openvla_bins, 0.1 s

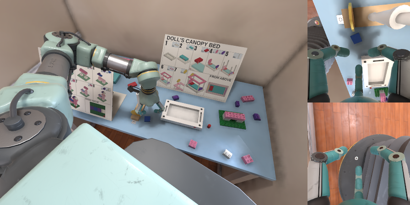R 133 853 658, -40 80 45, -68 -59 44, 60, tips 0 -38 147, 33 19 147, -33 19 147. L -20 36 705, 1 59 81, -12 -80 59, 45, tips 0 30 132, 26 -15 133, -26 -15 133. Base. Head 34 54. Camera 1460, 0 -59 -81

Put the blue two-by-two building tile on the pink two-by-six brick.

128 128 128 128 128 128 108 128 128 128 128 128 128 128 128 128 128 128 128 128 128 128 81 128 128 128 128 128 128 128 128 128 129 125 132 128 128
